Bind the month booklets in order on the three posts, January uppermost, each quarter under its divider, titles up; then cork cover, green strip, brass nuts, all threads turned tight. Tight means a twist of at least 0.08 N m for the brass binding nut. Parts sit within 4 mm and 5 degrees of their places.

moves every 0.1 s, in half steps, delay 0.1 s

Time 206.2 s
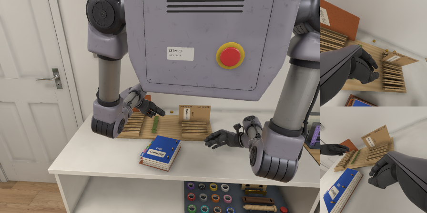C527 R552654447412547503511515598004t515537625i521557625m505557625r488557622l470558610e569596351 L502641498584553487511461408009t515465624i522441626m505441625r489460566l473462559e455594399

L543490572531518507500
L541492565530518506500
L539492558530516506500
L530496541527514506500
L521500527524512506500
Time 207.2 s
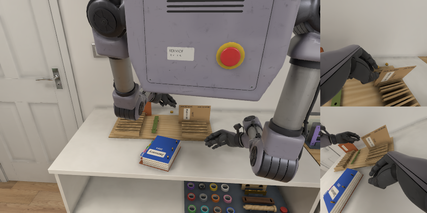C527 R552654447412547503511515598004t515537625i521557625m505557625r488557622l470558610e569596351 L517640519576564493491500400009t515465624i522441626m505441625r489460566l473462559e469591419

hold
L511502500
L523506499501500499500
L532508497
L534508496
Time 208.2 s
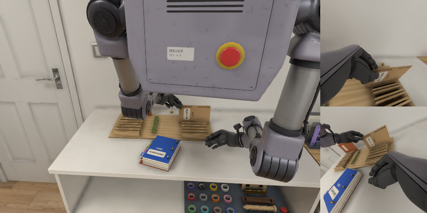C527 R552654447412547503511515598004t515537625i521557625m505557625r488557622l470558610e569596351 L526643518577564493491500400009t515465624i522441626m505441625r489460566l473462559e476591419

L500500500
Li500503500m500502500
Lt500496500i499506500m500505500
hold
Li499506499m500505500
Lt500497500m500504500
Lt500501500i500501500m500501500
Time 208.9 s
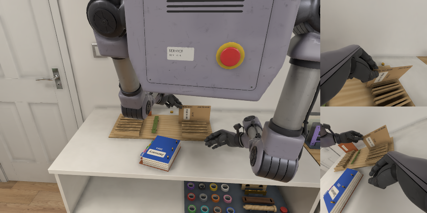C527 R552654447412547503511515598004t515537625i521557625m505557625r488557622l470558610e569596351 L526643518577564493491500400000t515462624i521447625m505447626r489460566l473462559e476590419

Lt501487495i499506497m500505496r500500498l500500499
Lt503474488i499513494m500511493r500500497l500500497
Lt505466482i499518491m500515490
Lt505468483r500500497
L500498500r500500497l500500498
L500492500l500500498
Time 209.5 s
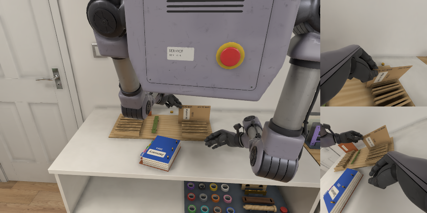C527 R552654447412547503511515598004t515537625i521557625m505557625r488557622l470558610e569596351 L526643518577564493491500400000t514459623i521448625m505448624r489460563l473462556e476591419

L500480500r500500497l500500498
L500460500m500515492l500499498
L499442499
L497442494491496495500r500499497l500499498
L491454486483488489500
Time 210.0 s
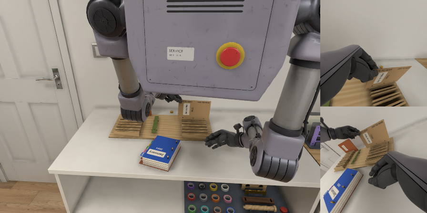C527 R552654447412547503511515598004t515537625i521557625m505557625r488557622l470558610e569596351 L525633518577564493492500400000t515459623i521448625m505449624r489460559l473461553e476591417

L483472474480484487500
L476488461477482484500r500499499l500499499
L468498452474480481500
L464502445475480483500
L461504439474480484500
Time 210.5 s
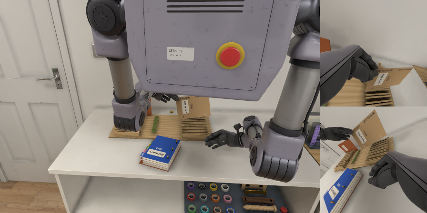C527 R552654447412547503511515598004t515537625i521557625m505557625r488557622l470558610e569596351 L519627508586551495507478403000t515459623i521448625m505449624r488458556l472460552e471595407

L461508437474480484500
L458510434475480483500
L457510431474480481500
L457512428474480481500
L459514430475480483500
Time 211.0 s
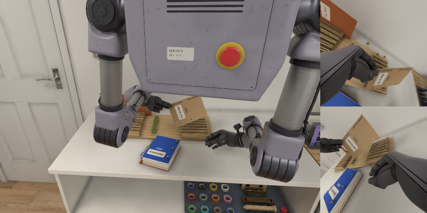C527 R552654447412547503511515598004t515537625i521557625m505557625r488557622l470558610e569596351 L508629490593536502520453414000t515459623i521448625m505449624r488458556l472460552e459596388

L456516430475480483500
L456516430475480483500
L456516427474480484500
L456518427474480484500
L456520427475480483500
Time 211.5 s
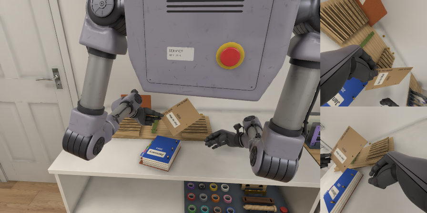C527 R552654447412547503511515598004t515537625i521557625m505557625r488557622l470558610e569596351 L496633469596522515526429435000t515459623i521448625m505449624r488458556l472460552e442588365

L457520428475480483500
L459522430474480481500
L459524432475482483500
L460524434474480484500
L465524438474480484500
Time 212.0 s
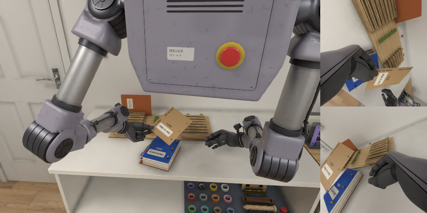C527 R552654447412547503511515598004t515537625i521557625m505557625r488557622l470558610e569596351 L484639451595512530524412459000t515459623i521448625m505449624r488458556l472460552e429577352

L468528440475480483500
L468528446475482483500t506470484i498519491r500499499l500499499
L474528457478484485500
L482526470481484488500
L491522481484488491500
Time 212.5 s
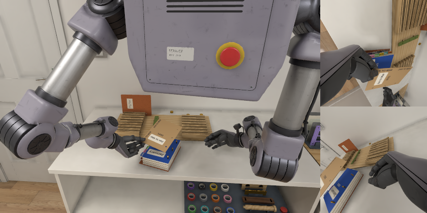C527 R552654447412547503511515598004t515537625i521557625m505557625r488557622l470558610e569596351 L477645439590506543516403481000t515459623i521448625m505449624r488457555l472459551e423570347

L497518489487492493500
L498514496493494496500
L500512500497498497500
hold
hold
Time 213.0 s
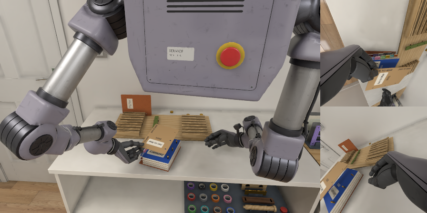C527 R552654447412547503511515598004t515537625i521557625m505557625r488557622l470558610e569596351 L476649437588505548512401490000t515459623i521448625m505449624r488457555l472459551e424570347

hold
L506502497499498507500
L511506494499498513500
L515508492498498514500
L513508495496496513500
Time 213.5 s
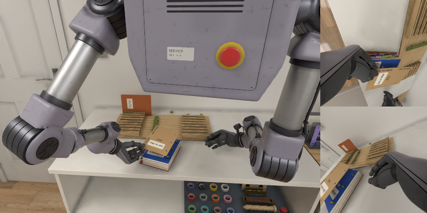C527 R552654447412547503511515598004t515537625i521557625m505557625r488557622l470558610e569596351 L477651436587511548518402491000t515459623i521448625m505449624r488457555l472459551e428571344

L510510498498496509500
L507514498499498507500
L504510498503500511500
L504504498506500514500
L504500498508500518500
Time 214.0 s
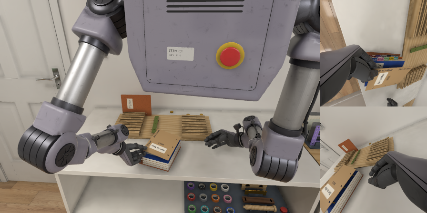C527 R552654447412547503511515598004t515537625i521557625m505557625r488557622l470558610e569596351 L479654435584521550529405490000t515459623i521448625m505449624r488457555l472459551e439574339

L504498498508498518500
L504500498506498511500
Li498519490m500513492
L500500500
L500500500500500500500
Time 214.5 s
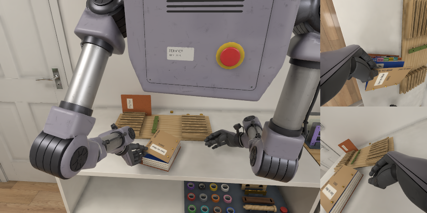C527 R552654447412547503511515598004t515537625i521557625m505557625r488557622l470558610e569596351 L480654435582526552538408487000t515459623i521448625m505449624r488457555l472459551e445575336

Lt504476489i499515493m500510494
Lt501492497i500505498m500503498
Lt500501500i500499500m500499500
L501500501501500501500
Li500499500
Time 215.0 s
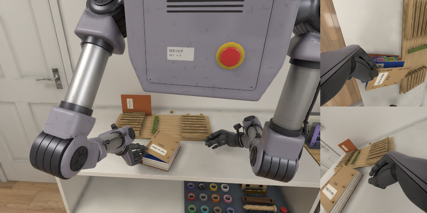C527 R552654447412547503511515598004t515537625i521557625m505557625r488557622l470558610e569596351 L480654435581527552538408487000t515461623i521447625m505448625r488457555l472459551e445575336

Lt500500499m500499500
L499498499499502501500t500502500i500497500m500497500
L488498492t500503500m500496500
L478500485t500503500m500498500
L465498479t500501500
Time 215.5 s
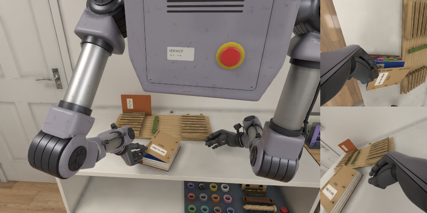C527 R552654447412547503511515598004t515537625i521557625m505557625r488557622l470558610e569596351 L478654434582528551539409487005t515463623i521444625m505444625r488457555l472459551e445574336

L461492478501500501500t500499500
L467482489505506507500i500499500m500499500r500501502l500501501
L476474505508514512500t500500501i500498500m500498500r500501505l500501504
L479468529509522517500t500501501r500502508
L474466546511526521500m500498501r500502507l500501504
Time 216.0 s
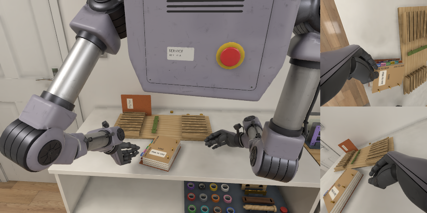C527 R552654447412547503511515598004t515537625i521557625m505557625r488557622l470558610e569596351 L469648433584532544545413478007t515464624i521442625m505443625r488459560l472460554e431567337

L469466561512528522500t500501500r500501505l500501504
L467472568512526522500t500501500r500500503l500501504
L466472578514526521500r500500502l500501504
L465472582512528522500
L463474585512528522500l500501501
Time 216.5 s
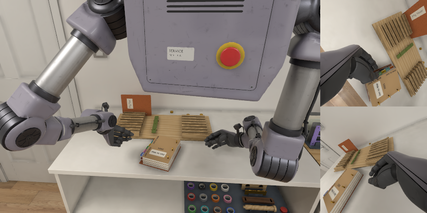C527 R552654447412547503511515598004t515537625i521557625m505557625r488557622l470558610e569596351 L461641449585544528552426458009t515465624i521441625m505441626r489460566l473462559e417566350

L464476586512526522500
L464476589512526522500
L464476592512526522500
L464478592512526522500
L464480595512526522500
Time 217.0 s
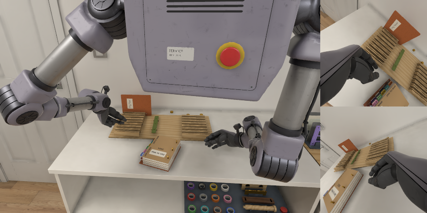C527 R552654447412547503511515598004t515537625i521557625m505557625r488557622l470558610e569596351 L451635473579560512552443437009t515465624i521441625m505441626r489460566l473463559e405564374

L463482596512526522500
L464482595512526522500
L467484592514526523500
L469484593514528523500
L470486592512526522500
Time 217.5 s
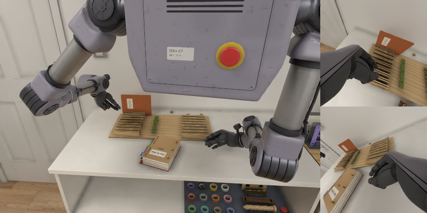C527 R552654447412547503511515598004t515537625i521557625m505557625r488557622l470558610e569596351 L441631498567574501544462419009t515465624i521441625m505441626r489460566l473463559e408569394

L470486595514526523500
L473490592512528525500
L474492587512528525500
L477494584514526523500
L478496583514526523500
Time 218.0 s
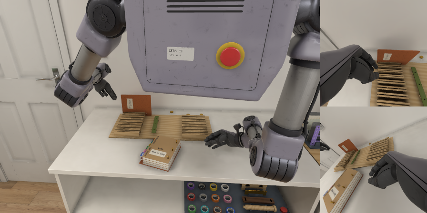C527 R552654447412547503511515598004t515537625i521557625m505557625r488557622l470558610e569596351 L432628523550587495527479406009t515465624i521441625m505441626r489460566l473463559e421574418

L481500580512526525500
L486502574512526525500
L491506565514528523500
L498512555514526523500
L504516539512522522500
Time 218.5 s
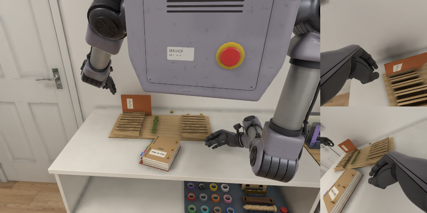C527 R552654447412547503511515598004t515537625i521557625m505557625r488557622l470558610e569596351 L427629543529595496504494400009t515465624i521441625m505441626r489460566l473463559e437567443

L511518524509520519500
L515518511506514514500
L517516505505508507500
L511512500
hold
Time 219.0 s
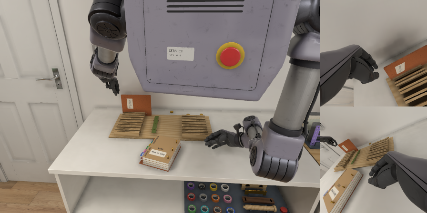C527 R552654447412547503511515598004t515537625i521557625m505557625r488557622l470558610e569596351 L431633548517598499491500400009t515465624i521441625m505441626r489460566l473463559e444562452

hold
hold
L507502498
L513506498
L517506496497498500500
L517504496
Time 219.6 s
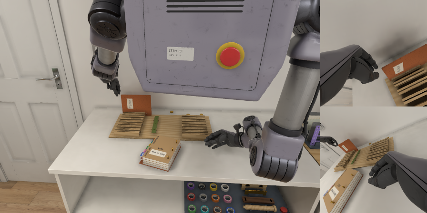C527 R552654447412547503511515598004t515537625i521557625m505557625r488557622l470558610e569596351 L433634547517598499491500400009t515465624i521441625m505441626r489460566l473463559e446564451

L522508496500500500500
L530510497
L530508497
L523504499
L511502500
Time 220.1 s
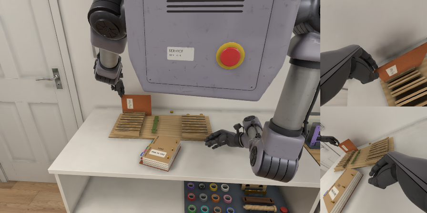C527 R552654447412547503511515598004t515537625i521557625m505557625r488557622l470558610e569596351 L439636547517598498491500400009t515465624i521441625m505441626r489460566l473463559e448567448

hold
hold
hold
Lt500497500i500504500m500504500
Lt500496500i500505500m500506500
Li499506500
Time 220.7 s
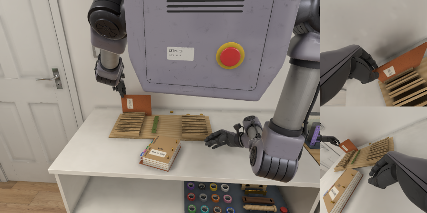C527 R552654447412547503511515598004t515537625i521557625m505557625r488557622l470558610e569596351 L440636547517599498491500400006t515464624i521443626m505443626r489460566l473463559e448568448

Lt500496500i499505499m500505499
Lt501494498m500504498
Lt502480492i499509496m500509495r500500498l500500498
L500496500t504468484i499515493m500515491r500500497
L500486500t505466482i499517492m500516490l500500497
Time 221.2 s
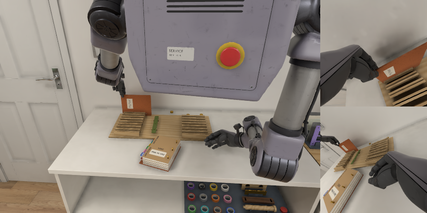C527 R552654447412547503511515598004t515537625i521557625m505557625r488557622l470558610e569596351 L440636547517598498491500400000t515461624i521447625m505447625r489460565l473463558e448568448

L500468500t505466482i499518492m500517490r500500497
L499448499r500500497l500500498
L500440497494496497500l500500498
L501446490488490492500r500500497l500500498
L506462479482486487500
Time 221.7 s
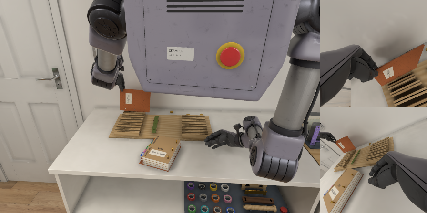C527 R552654447412547503511515598004t515537625i521557625m505557625r488557622l470558610e569596351 L440624546520598495495496400000t514460624i521447626m505448625r489460560l473463555e444570444

L510482460477482484500i499519491r500499497l500499498
L513496444474480481500
L517502434474480481500
L518506427474482481500r500499499l500499498
L521510421474482481500
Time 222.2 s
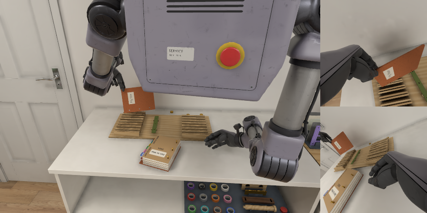C527 R552654447412547503511515598004t515537625i521557625m505557625r488557622l470558610e569596351 L445621532535592480509476403000t514460624i521447626m505448625r488459557l473462553e439573438

L522512417474480481500
L522514414474480481500m500516491r500499499l500499499
L522516411472482480500
L522518409472480480500
L523520410474480481500
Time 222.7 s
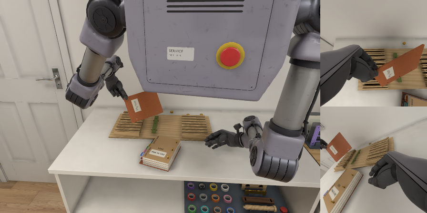C527 R552654447412547503511515598004t515537625i521557625m505557625r488557622l470558610e569596351 L451625508554578468520451415000t514460624i521447626m505448625r488457556l472460551e429578421

L524522406474480481500
L524524406474482481500
L524524406472480480500
L524526406472480480500
L523528407475480480500
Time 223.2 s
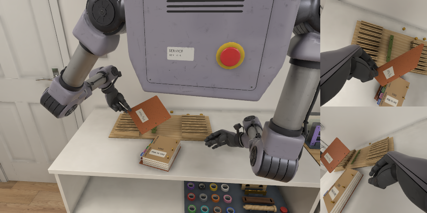C527 R552654447412547503511515598004t515537625i521557625m505557625r488557622l470558610e569596351 L459630482573558464525428435000t515460624i521447626m505448625r488457556l472460551e417576403

L524528408475480480500
L522528411474480481500
L521530416474480481500
L521530418475482483500
L521532418474480481500
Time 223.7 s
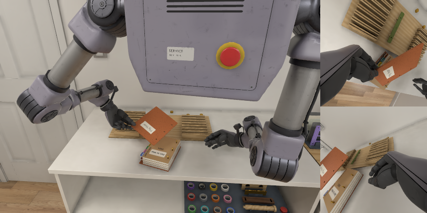C527 R552654447412547503511515598004t515537625i521557625m505557625r488557622l470558610e569596351 L466637458588536468521412458000t515460624i521447626m505448625r488457556l472460551e410571387

L519534423474480481500
L516534438475482483500
L512532454478484485500
L507528469483486489500
L503522481487490491500
